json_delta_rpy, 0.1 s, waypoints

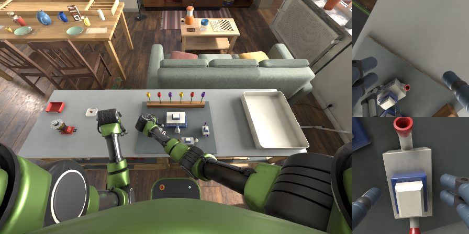R 498 154 855, 0 0 -100, -96 29 0, 76, tips 0 -47 145, 12 46 146, -12 46 146. L 455 334 989, 0 -1 -100, 86 51 0, 85, tips 0 52 145, 12 -50 146, -12 -50 147. Base. Head 0 60. Camera 100 2 1734, 49 0 -87, 0 -100 0

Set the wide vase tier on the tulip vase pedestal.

{"right": {"position": {"x": -0.2, "y": 0.0, "z": -15.7}, "rotation": {"roll": -0.1, "pitch": 0.1, "yaw": -0.4}, "grip": 0.56, "thumb": {"thumb_x": 0.0, "thumb_y": 3.4, "thumb_z": 0.0}, "index": {"index_x": 0.0, "index_y": -3.4, "index_z": 0.0}, "middle": {"middle_x": 0.0, "middle_y": -3.4, "middle_z": 0.0}}, "left": {"position": {"x": 0.5, "y": -0.6, "z": 0.3}, "thumb": {"thumb_x": 0.0, "thumb_y": 0.3, "thumb_z": 0.3}, "index": {"index_x": 0.0, "index_y": -0.8, "index_z": 0.2}, "middle": {"middle_x": 0.0, "middle_y": 0.1, "middle_z": -0.4}}, "base": {"forward": -0.4, "left": -0.3, "turn_left": 0.0}, "head": {"pan": -0.1, "tilt": -0.6}}
